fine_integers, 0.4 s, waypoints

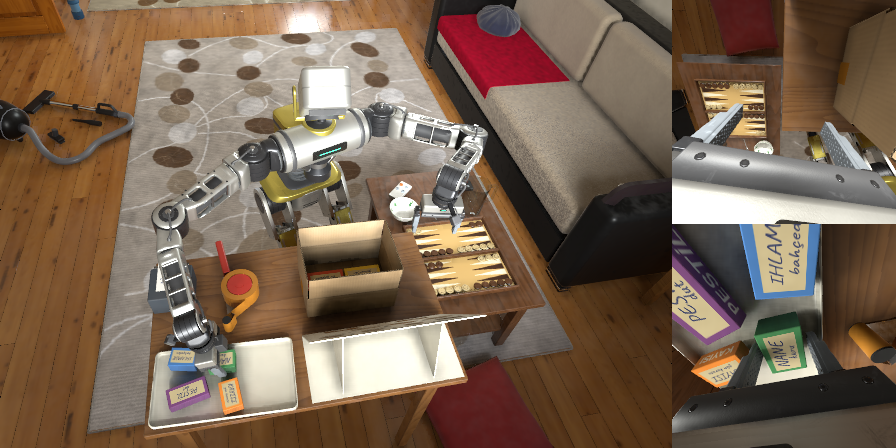R 449 -515 31, 7 19 -98, -93 36 0, 61. L 434 178 176, 0 0 -100, -51 -86 0, 109. Base. Camera 1025 -552 1215, -54 35 -76, 50 86 4
44880,-51512,3107,-16732,24467,1787,6075,43431,17808,17602,30272,-8339,25,10895,0,0,0

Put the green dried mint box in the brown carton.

44880,-51512,2907,-16680,24462,1789,5463,43424,17812,17647,30273,-8337,23,10895,-6,-3,-5
